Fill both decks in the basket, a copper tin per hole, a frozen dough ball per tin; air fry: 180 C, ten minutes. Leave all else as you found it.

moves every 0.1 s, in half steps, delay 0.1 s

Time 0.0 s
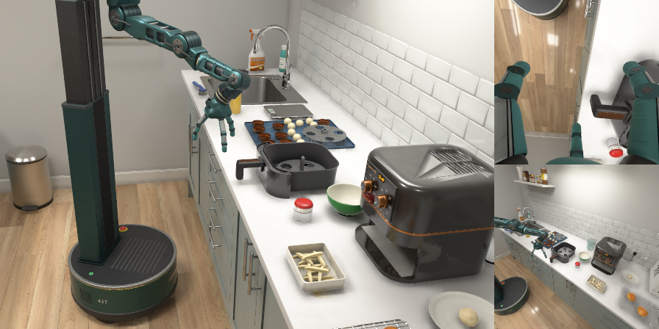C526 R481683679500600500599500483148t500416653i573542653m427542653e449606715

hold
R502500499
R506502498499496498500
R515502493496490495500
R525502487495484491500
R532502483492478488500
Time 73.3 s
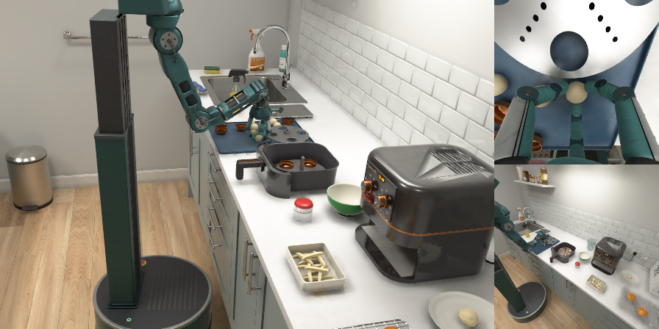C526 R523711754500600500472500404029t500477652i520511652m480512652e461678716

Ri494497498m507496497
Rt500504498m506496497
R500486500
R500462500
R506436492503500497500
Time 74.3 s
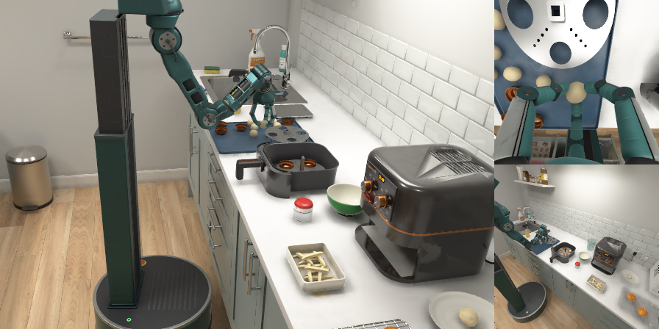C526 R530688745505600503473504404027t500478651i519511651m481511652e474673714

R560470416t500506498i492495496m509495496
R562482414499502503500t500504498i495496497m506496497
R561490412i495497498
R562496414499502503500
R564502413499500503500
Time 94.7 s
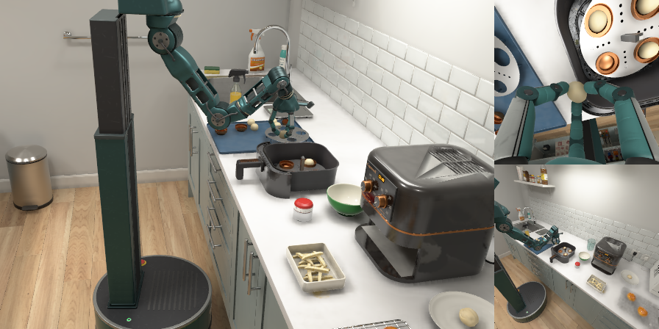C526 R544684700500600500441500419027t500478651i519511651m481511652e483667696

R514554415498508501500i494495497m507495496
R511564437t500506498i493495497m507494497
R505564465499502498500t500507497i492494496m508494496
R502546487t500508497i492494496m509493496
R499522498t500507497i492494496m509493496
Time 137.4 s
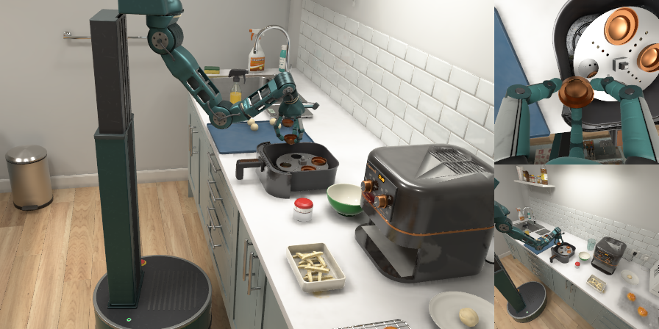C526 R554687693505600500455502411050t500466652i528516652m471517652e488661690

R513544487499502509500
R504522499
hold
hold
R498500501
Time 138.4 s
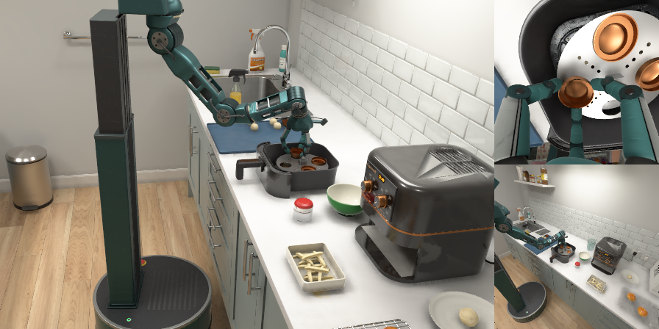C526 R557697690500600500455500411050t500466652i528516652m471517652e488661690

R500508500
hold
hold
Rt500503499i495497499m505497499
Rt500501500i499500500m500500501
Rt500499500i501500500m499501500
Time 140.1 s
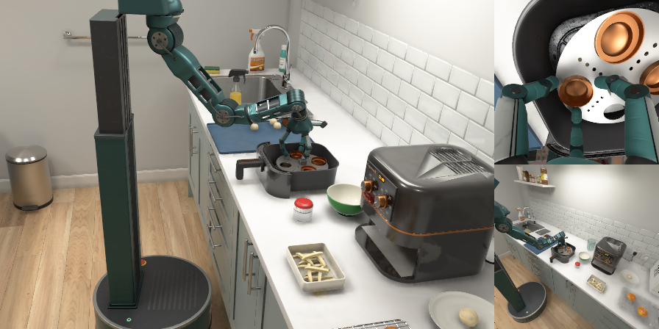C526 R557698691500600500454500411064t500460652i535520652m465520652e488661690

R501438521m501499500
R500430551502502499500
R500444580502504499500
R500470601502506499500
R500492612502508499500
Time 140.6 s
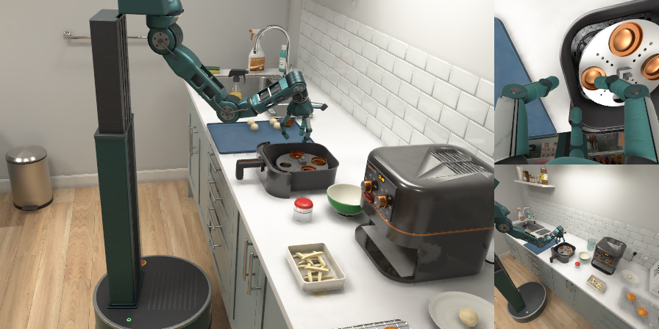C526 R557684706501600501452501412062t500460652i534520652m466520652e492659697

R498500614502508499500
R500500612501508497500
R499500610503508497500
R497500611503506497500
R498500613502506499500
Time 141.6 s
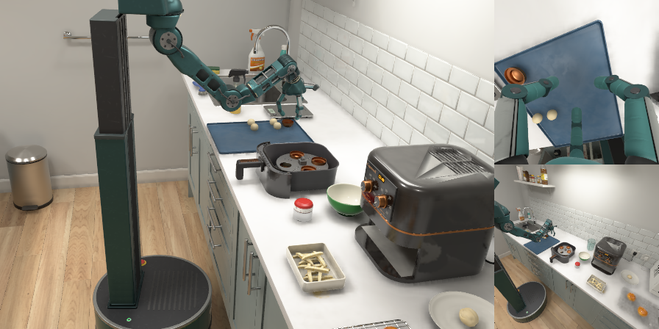C526 R557685766504600503441505420062t500460652i534520652m466520652e490658728

R499512610503508497500
R499518610501506497500
R498524608501506497500
R498538602504506499500
R500552593504506499500
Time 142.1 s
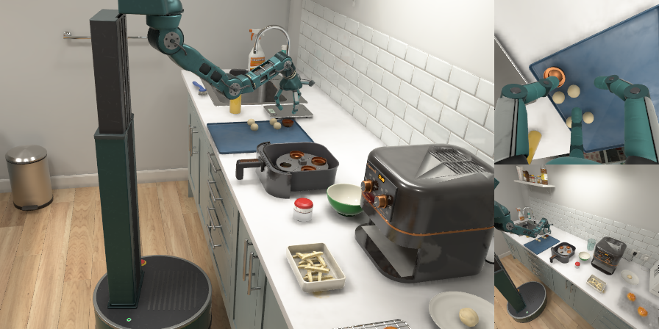C526 R557691795505600505436507424062t500460652i534520652m466520652e489650743

R501562571501506497500
R499562542
R501546516
R501522504
hold
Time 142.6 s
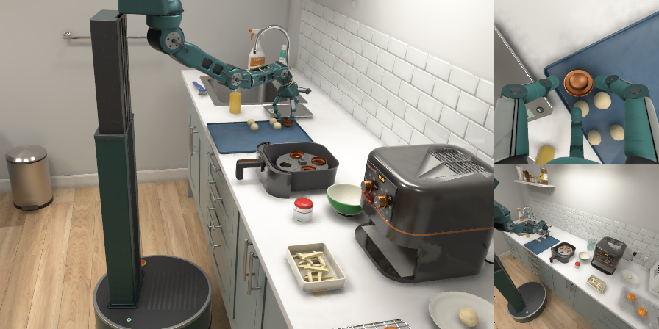C526 R557703805507600505434508425062t500460652i534520652m466520652e489644749

R499500498502500499500
hold
hold
R503516497
R504530494
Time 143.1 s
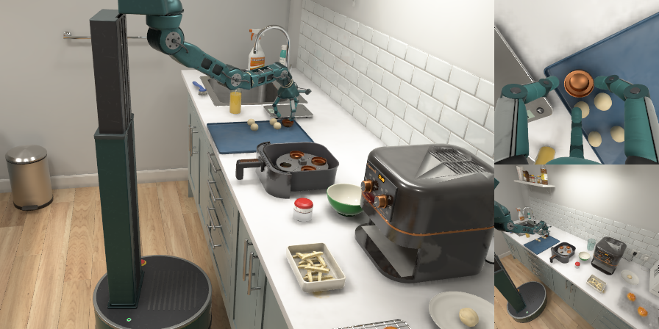C526 R557704805507600506434509425062t500460652i534520652m466520652e489645749

R503536495
R501532497
R499522498
Ri500500501
Rm499500501
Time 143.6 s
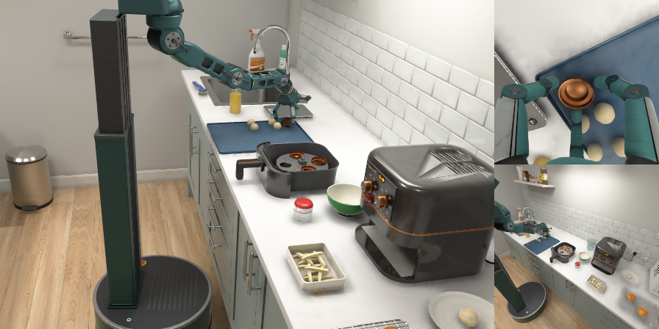C526 R558711804507600505434509425062t500460652i534520652m466520652e490643749

hold
Rt500503500i497499500m502499501
Rt500505500i495497500m505497500
Rt500505500
Rt500501500i498499499m502499499
Rt500507498i491495497m509495497
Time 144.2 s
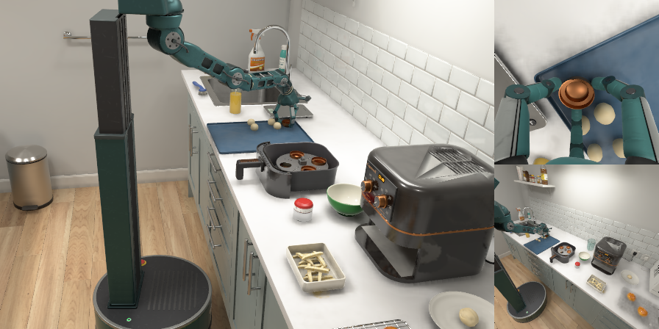C526 R558711804507600506434509425054t500465653i530517653m469518653e490644749

Rt500514495i482490493m518490493
Rt500519493i477487490m524486490
R500498500t500517494m522487491
Rt500515495i480488492m520488492
Ri481489492m519489492
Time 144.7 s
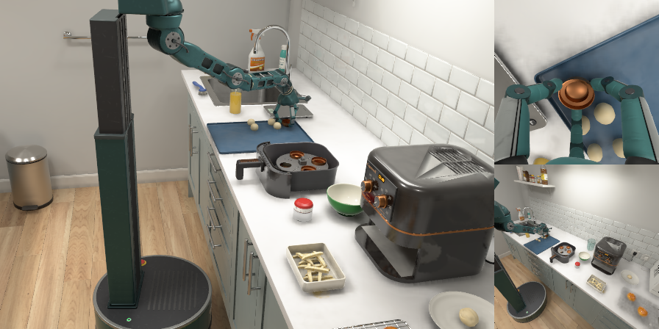C526 R558711804507600506434509425049t500467651i528516652m471517652e490644749

R500494500t500514496i482490493m518490493
R499470498t500513496
R499444492i483490493m517490493
R499422466m517490494
R494416439500502500500t500512496i484491494m516491494
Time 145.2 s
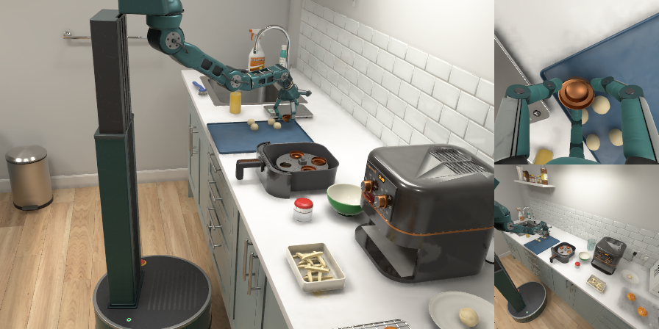C526 R558700802507600506434509425049t500467652i528516652m471517652e488648746

R492428414
R491446399499502503500
R492460389499504503500
R491470385
R491480385498502501500
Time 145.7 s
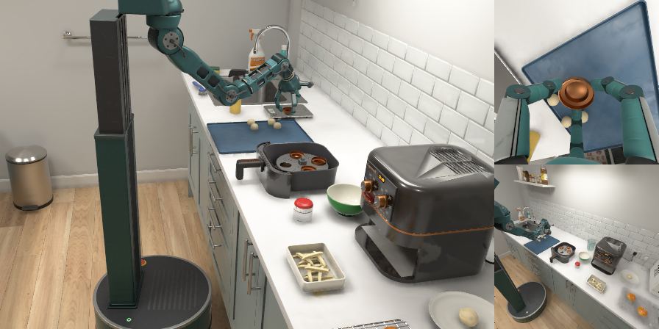C526 R555686776507600506432509427049t500467652i528516652m471517652e486659732

R491486385498504501500
R490490383
R490492381499504503500
R490496383
R491498385500502500500
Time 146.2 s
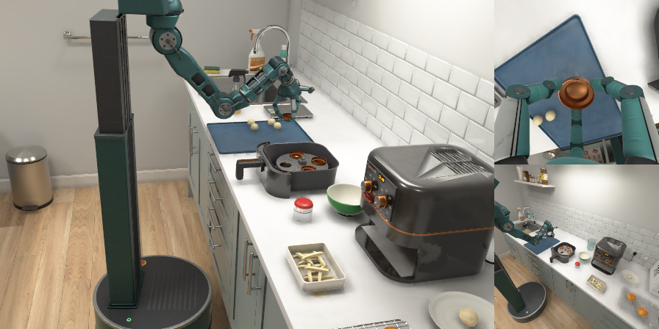C526 R552684745507600505430509429049t500467652i528516652m471517652e483666717

R491500385500504500500
R490500383
R488502384499504503500
R491504385
R491506385498502501500
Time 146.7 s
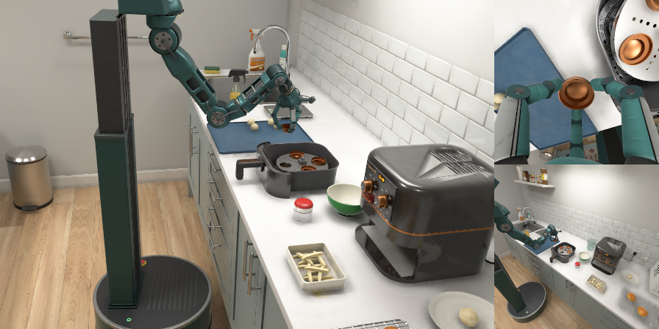C526 R549684714507600505428509431049t500467652i528516652m471517652e481669702

R491508385500504500500
R489510386500504500500
R489512386
R490520387498502501500
R491528393498504501500
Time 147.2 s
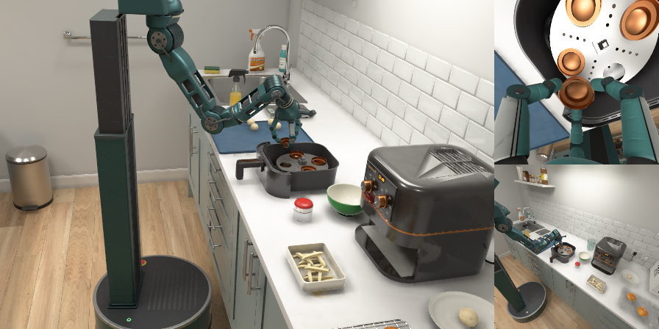C526 R546687684507600505426509433049t500467652i528516652m471517652e478669688

R493536418
R495536449
R498524475
R500510494
R501502502500502500500
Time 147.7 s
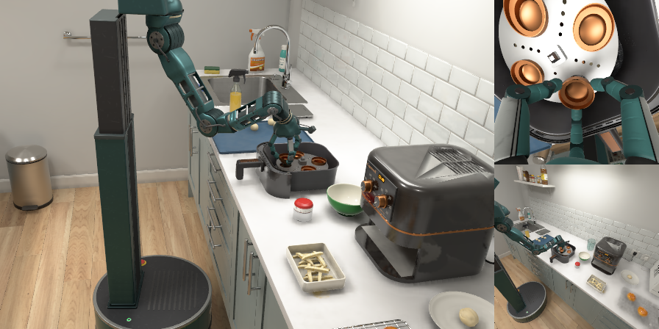C526 R545694671507600505425509434049t500467652i528516652m471517652e476669683

hold
R500498500
hold
hold
R499510498
R499520498
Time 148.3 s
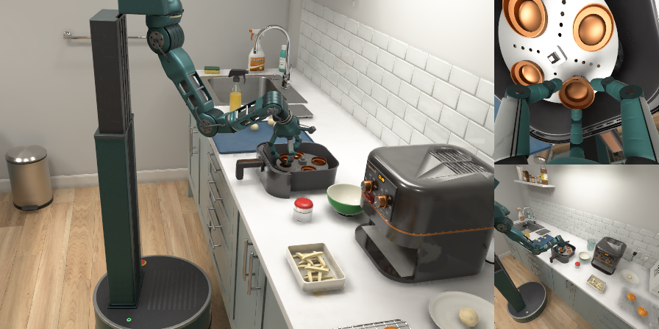C526 R545695671507600505425509435049t500467652i528516652m471517652e475669683

R497524499
R499520498
R499512498
R500504500
hold
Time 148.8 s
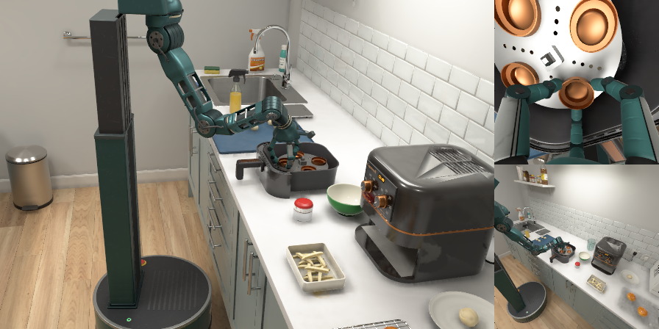C526 R545699671507600505425509435049t500467652i528516652m471517652e474670683

hold
Rt500506499i492495498m508495498
Rt500499500i499500500m501500500
Ri501500500m499500500
Rt500499500i501501500m499501500
Rt500499500i502501500m498501500
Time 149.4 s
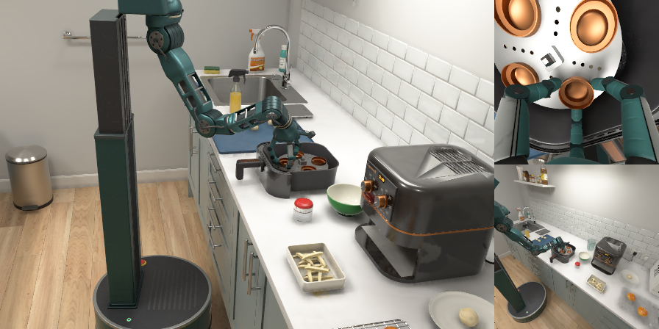C526 R545699671507600505425509435052t500465652i529517652m470517651e474670684

Rt500498500i502501500m497502500
Rt500497499i503502500m496502500
Ri504502500
Rt500499500m496502501
Ri504502501
Rt500501500m497502501
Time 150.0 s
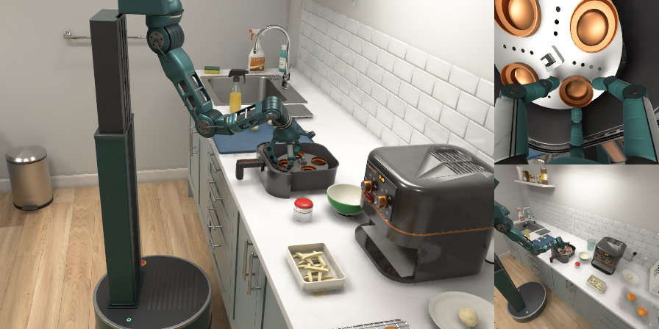C526 R545699671507600505425509435058t500462652i532518651m468519651e474670684

Ri503502501
R499488504m497502501
R499464511m500500501
R499448536500498500500t500499500m501499500
R500450574498494501500t500499501
R499466604499494503500t500498501
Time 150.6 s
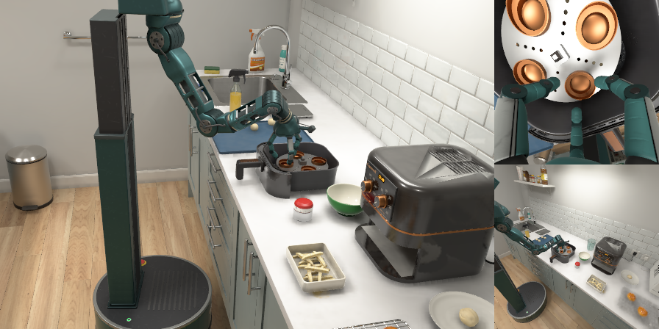C526 R545691676507600505426509434062t500462651i535520652m466520652e476669686

R498482614499494503500m499500500
R499490616499494503500
R500496614499494503500
R500498612501494502500
R498500614501494502500
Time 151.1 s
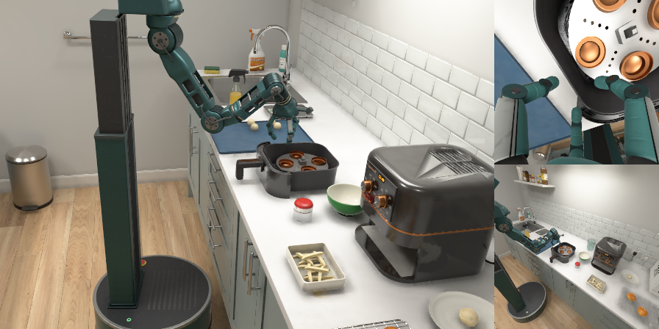C526 R545687706505600503429506430063t500460652i535520652m466520652e478671700

R498500614499494503500
R499500616498494501500
R499500616500494500500
R498502614501494502500
R498502614499494503500
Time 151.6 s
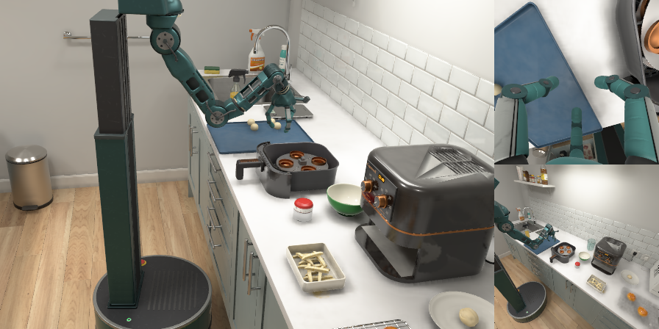C526 R545687737503600502433504426063t500460652i535520652m466520652e479669715

R500504614498494501500
R498508614500494500500
R498510614501494502500
R498514613501494502500
R499520610500494500500
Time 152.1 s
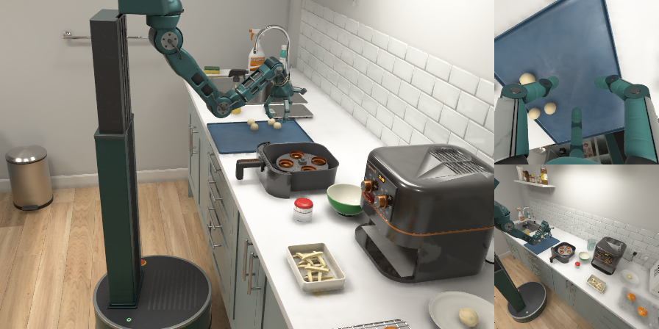C526 R545689767501600501437501422063t500460652i535520652m466520652e481664730

R498532608500494500500
R499544604500494500500
R498552583500494500500
R500556551
R501544523
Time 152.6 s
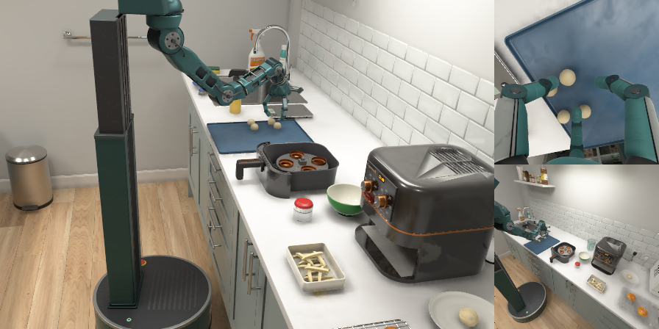C526 R544700793500600499442499419063t500460652i535520652m466520652e482658741

R501522504
hold
R499500498
R500500500
R500502500t500505500i495497500m504497500
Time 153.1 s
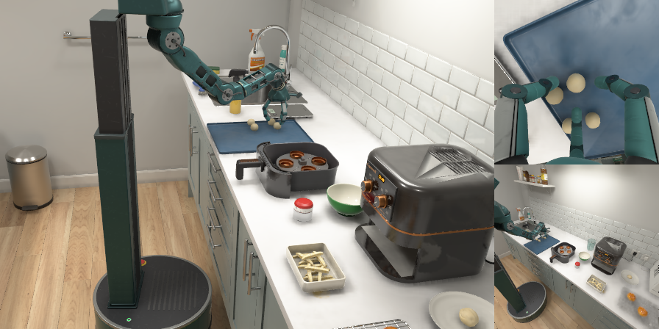C526 R544704794500600500442500419063t500460652i535520652m466520652e481658741

R502504499t500511500i491495500m509495500
R502504499t500503499i496498499m504498499
R502504499t500510497i488493496m513493496
R502504499t500503500i498499500m502499500
R502504499i498499501m502499501
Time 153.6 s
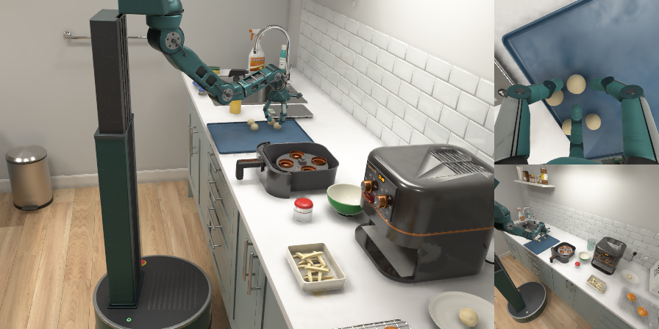C526 R545705794500600500442500419042t500470651i525514650m475514650e481658741

R502504499t500498501i501501501
R502506499t500508497i488493496m512493496
R502516499t500501501i499500501m501500501
R502528499t500504499i495497499m505497498
R500526500t500496502i505503503m495503503
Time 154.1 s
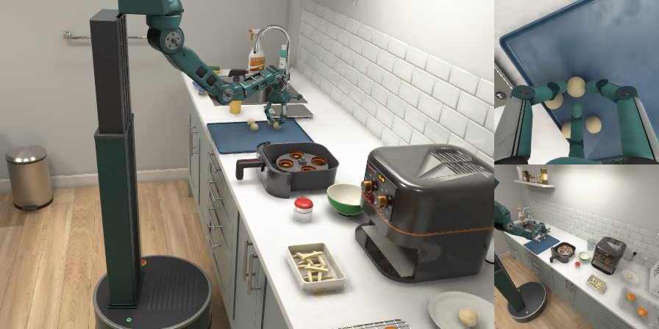C526 R545707794500600500442500419030t500475651i519511650m481511650e482658741

R500514500t500498501m496502501
Ri504502501
hold
hold
Rt500505500i496498500m504498500
hold
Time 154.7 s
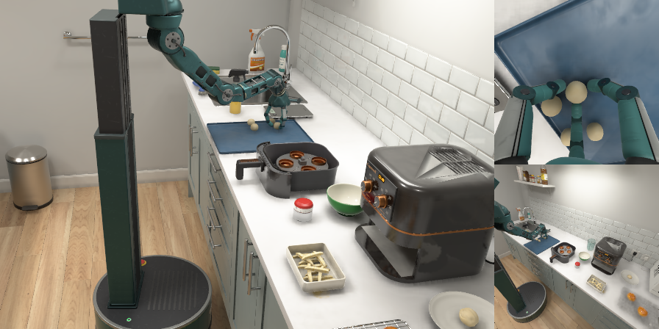C526 R545711794500600500442500419040t500472653i524514652m475514652e481658741

hold
Rt500503499i497498499m503499499
Rt500506497i493496497m507496497
Rt500510496i488493495m512493495
hold
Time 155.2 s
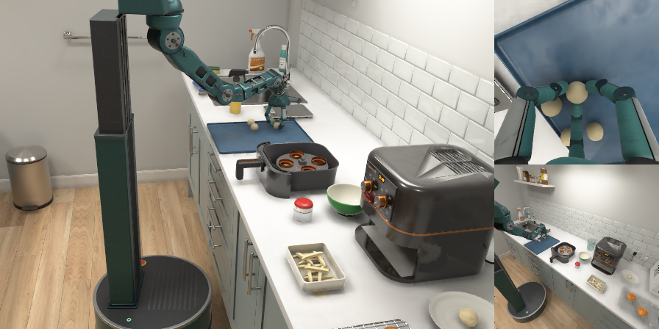C526 R545711794500600500442500419030t500478652i520512652m479512652e481658741

R500498500i489493495m511493495
R499484498i490494495
R501456497t500507497i491495496m509495496
R506432481t500506498i492496497m508496497
R513418458t500505498i493496497m507496497
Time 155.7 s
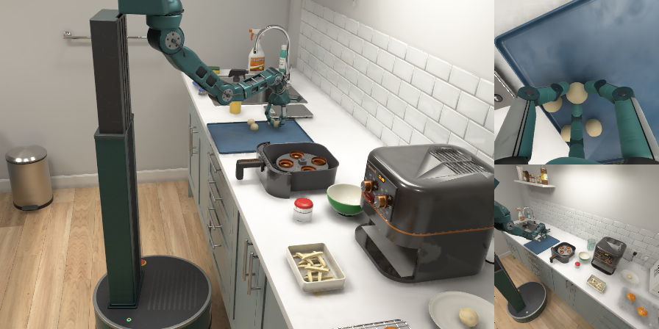C526 R545707794500600500442500419027t500479652i519511652m480511652e482658741

R519422432i494497497m506496497
R525436411499498503500t500504498m505497497
R528454400i495497498m505497498
R530466395
R529476391500498500500t500506498i493496497m507496497
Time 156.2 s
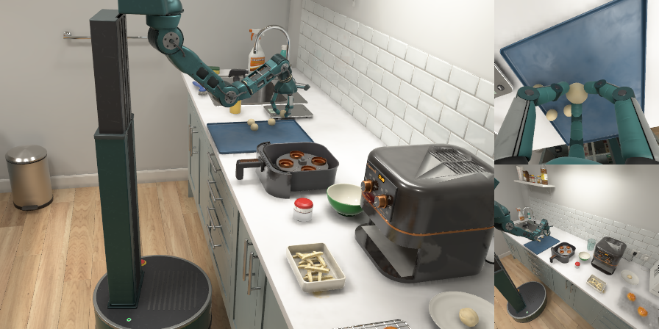C526 R551688773500600500442500418028t500478652i519511652m480511651e488658731

R529484391t500507498i491495496m509495496
R529490391
R531492390498498501500i492495496
R532494388t500505498i493496497m507496497
R530498389t500503498i495497498m505497498
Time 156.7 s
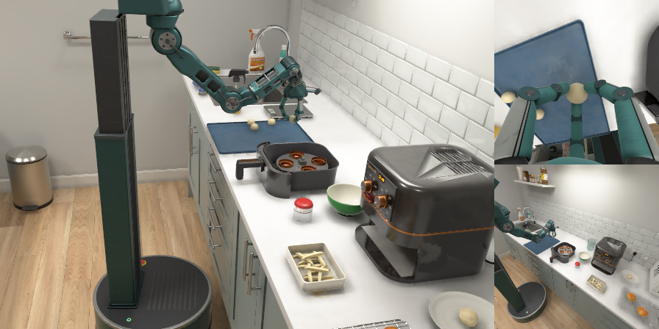C526 R559684744500600500444500417027t500479652i519511651m481511651e492658716

R531500390500498500500t500502499i496498499m504498499
R531500390i497498499m503498499
R531500390t500503499i496498498m504497498
R530500389498498501500
R531500390
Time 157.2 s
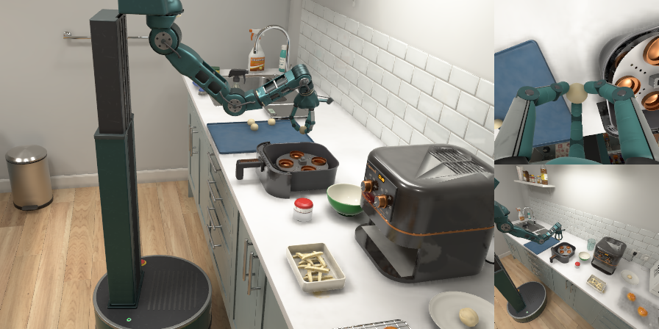C526 R566685717500600500445500417028t500478652i519511652m480511652e496655703

R531502390
R529508391t500504499i495497498m505497498
R529514391500498500500t500505498
R526524407
R518534435t500504498
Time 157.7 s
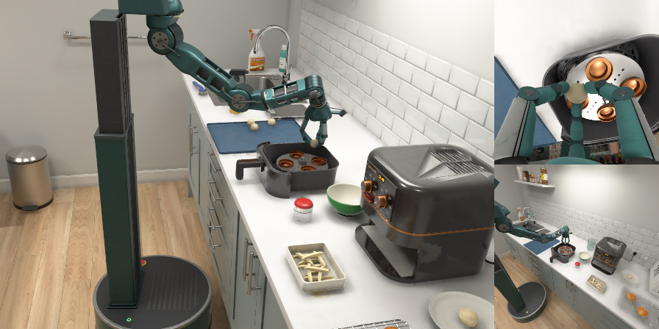C526 R575687685499600500446500416027t500479652i519511651m481511651e503641685

R509532465
R504516488
Rm505496498
R499500503t500505498i494496497m506496497
Ri493496497m507496497
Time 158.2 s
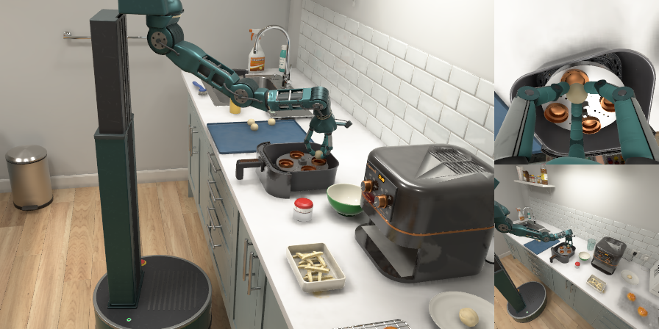C526 R577692678500600500446500416027t500479652i519511651m481511651e504639683

R501506502
R501514504
R502520506
R501522504
R501518502
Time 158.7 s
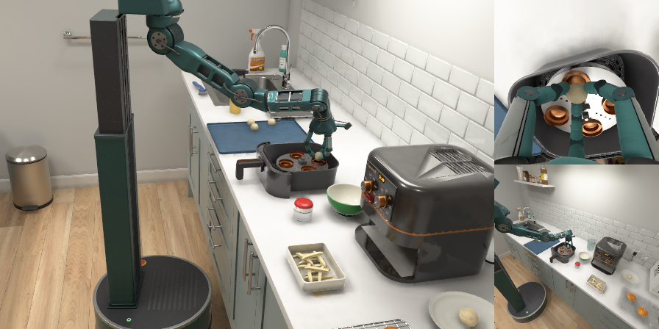C526 R577695679500600500446500416027t500479652i519511651m481511651e504639683

hold
hold
hold
Rt500502499i497498498m503498498
Rt500501500i499500500m501500500
Rt500499500i501500500m499500500
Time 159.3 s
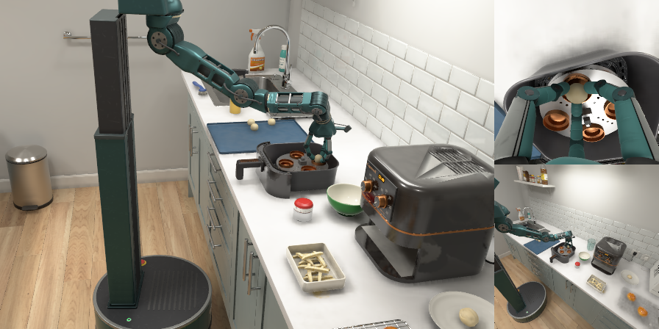C526 R577697679500600500446500416028t500479651i519511651m480511651e504639683

Rt500498500i501501500m499501500
Rt500497500i502501500m498501500
Rt500497500i502501500m497501500
Rt500496500i502501500
hold
